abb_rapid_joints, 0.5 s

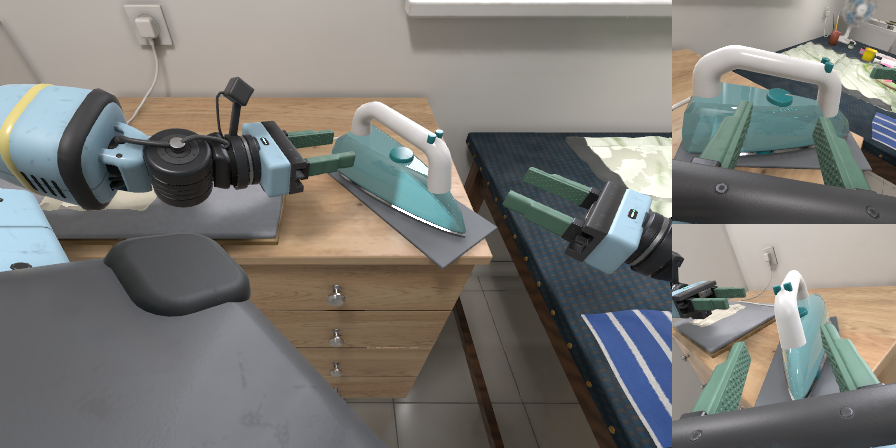R joints 97 14 -66 68 -34 46 -79, 596 113 128, -5 100 0, 100 5 -5, 62. L joints 84 102 -72 142 -24 -26 -71, 476 346 137, 94 -29 -17, -29 -96 -1, 54. Torso joints 353. Camera 189 57 405, 49 49 -72, 71 -71 0
T_ROB_R: MoveAbsJ [96.6,13.6,-66.4,67.5,-34.1,45.6,-79.2], vmax, fine, tool0;
T_ROB_R: g_MoveTo 62.3;
T_ROB_L: MoveAbsJ [83.8,102.1,-72.3,142.2,-23.8,-26.4,-71.1], vmax, fine, tool0;
T_ROB_L: g_MoveTo 54.2;
Set_torso [353.4];

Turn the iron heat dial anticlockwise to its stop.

Stop;
